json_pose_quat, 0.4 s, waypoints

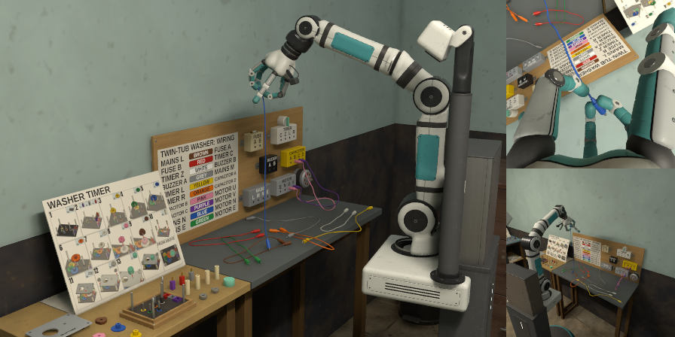R 559 39 518, 63 2 -78, 78 3 63, 19, tips 0 -17 132, 111 -36 131, 11 14 133, -11 14 133, -112 -36 130. Base. Camera -268 1811 721, 42 -88 -22, -90 -43 0
{"arm": {"position": [0.559, 0.039, 0.518], "rotation": [0.232, 0.655, 0.678, 0.240], "gripper": 0.019, "thumb": [0.000, -0.017, 0.132], "index": [0.111, -0.036, 0.131], "middle": [0.011, 0.014, 0.133], "ring": [-0.011, 0.014, 0.133], "little": [-0.112, -0.036, 0.130]}, "base": [0.000, 0.000, 0.000]}

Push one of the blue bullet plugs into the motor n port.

{"arm": {"position": [0.599, 0.019, 0.537], "rotation": [0.259, 0.663, 0.655, 0.255], "gripper": 0.004, "index": [0.114, -0.037, 0.128], "middle": [-0.007, 0.011, 0.123], "ring": [0.007, 0.011, 0.124], "little": [-0.114, -0.037, 0.128]}}
